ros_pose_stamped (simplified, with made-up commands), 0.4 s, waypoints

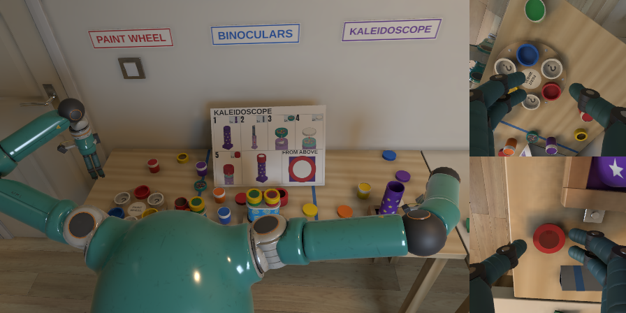R 323 -692 33, -1 0 -100, 99 15 -1, 49, tips 0 -33 145, 12 32 146, -12 32 146. L 390 360 205, -1 0 -100, 88 48 0, 50, tips 0 34 145, 12 -33 146, -12 -33 147. Base. Camera -394 -253 984, 73 13 -67, 12 -99 -7
right_pose: {position: {x: 0.3227, y: -0.6920, z: 0.0335}, orientation: {x: -0.651, y: -0.759, z: 0.001, w: 0.003}}
right_gripper: {position: 0.0485}
right_thumb: {thumb_x: 0.0000, thumb_y: -0.0335, thumb_z: 0.1452}
right_index: {index_x: 0.0115, index_y: 0.0320, index_z: 0.1464}
right_middle: {middle_x: -0.0115, middle_y: 0.0323, middle_z: 0.1464}
left_pose: {position: {x: 0.3898, y: 0.3605, z: 0.2052}, orientation: {x: -0.510, y: -0.860, z: 0.000, w: 0.004}}
left_gripper: {position: 0.0501}
left_thumb: {thumb_x: 0.0000, thumb_y: 0.0339, thumb_z: 0.1451}
left_index: {index_x: 0.0115, index_y: -0.0335, index_z: 0.1462}
left_middle: {middle_x: -0.0115, middle_y: -0.0330, middle_z: 0.1469}
base: {forward: 0.0000, left: 0.0000, turn_left: 0.000}

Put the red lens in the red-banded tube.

right_pose: {position: {x: 0.3234, y: -0.6931, z: 0.0183}, orientation: {x: -0.651, y: -0.759, z: 0.001, w: 0.002}}
right_gripper: {position: 0.0331}
right_thumb: {thumb_x: 0.0000, thumb_y: -0.0251, thumb_z: 0.1453}
right_index: {index_x: 0.0115, index_y: 0.0238, index_z: 0.1464}
right_middle: {middle_x: -0.0115, middle_y: 0.0241, middle_z: 0.1464}
left_pose: {position: {x: 0.3898, y: 0.3603, z: 0.2053}, orientation: {x: -0.510, y: -0.860, z: 0.000, w: 0.004}}
left_gripper: {position: 0.0508}
left_thumb: {thumb_x: 0.0000, thumb_y: 0.0334, thumb_z: 0.1454}
left_index: {index_x: 0.0115, index_y: -0.0333, index_z: 0.1461}
left_middle: {middle_x: -0.0115, middle_y: -0.0334, middle_z: 0.1469}
